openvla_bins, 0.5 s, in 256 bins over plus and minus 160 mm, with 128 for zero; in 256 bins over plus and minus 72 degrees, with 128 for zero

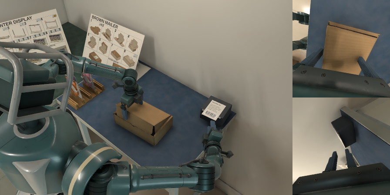R 301 132 1332, 12 -59 80, -22 77 60, 26. L -64 59 1414, 4 71 71, 60 -58 55, 110. Base. Camera 1158, -4 -70 -72

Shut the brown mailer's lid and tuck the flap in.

143 117 143 125 131 118 59 125 130 124 114 121 136 254 128 128 128
